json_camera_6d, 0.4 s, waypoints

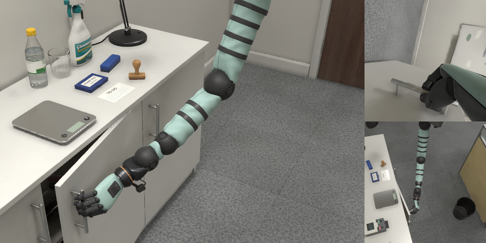R -293 254 1398, -90 34 27, -5 54 -84, 0, tips 15 42 122, 21 55 125, 5 49 123, -11 50 122, -29 51 109. Base. Camera 1575, 2 -84 -54
{"arm": {"position": [-0.293, 0.254, 1.398], "rotation": [0.433, 0.772, 0.465, -0.054, 0.537, -0.842], "gripper": 0.000, "thumb": [0.015, 0.042, 0.122], "index": [0.021, 0.055, 0.125], "middle": [0.005, 0.049, 0.123], "ring": [-0.011, 0.050, 0.122], "little": [-0.029, 0.051, 0.109]}, "base": [0.000, 0.000, 0.000]}

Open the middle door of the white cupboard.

{"arm": {"position": [-0.198, 0.270, 1.383], "rotation": [0.428, 0.737, 0.523, 0.092, 0.541, -0.836], "gripper": 0.000, "thumb": [0.019, 0.069, 0.109], "index": [0.020, 0.036, 0.117], "middle": [0.005, 0.045, 0.121], "ring": [-0.011, 0.048, 0.122], "little": [-0.030, 0.049, 0.109]}, "base": [0.000, 0.000, 0.000]}
